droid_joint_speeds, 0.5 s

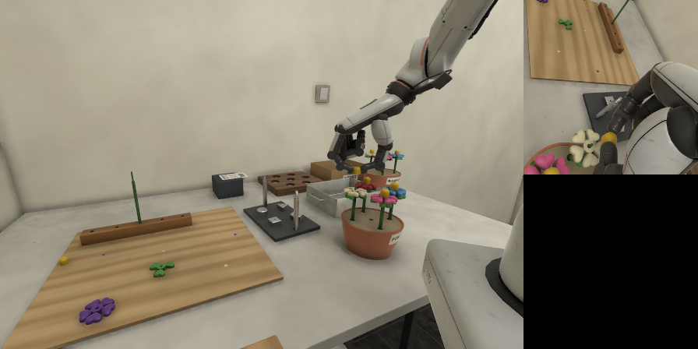R joints 73 0 131 31 61 -128, 297 -322 201, -1 0 -100, 99 12 -1, 3, tips 25 49 154, 26 83 157, 9 63 91, -14 60 82, -31 58 74. Torso joints 582. Base. Camera 290 298 365, 37 -89 -27, -92 -38 -1

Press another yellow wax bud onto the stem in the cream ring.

[0.00, 0.01, 0.05, 0.05, -0.05, -0.05, 1.00, 0.000, 0.000, 0.000, 0.000, 0.000, 0.000, 0.000, 0.000, 0.000, 0.000, 0.000, 0.000, 0.000, 0.000, 0.000, 0.000, 0.000, 0.000, 0.000]
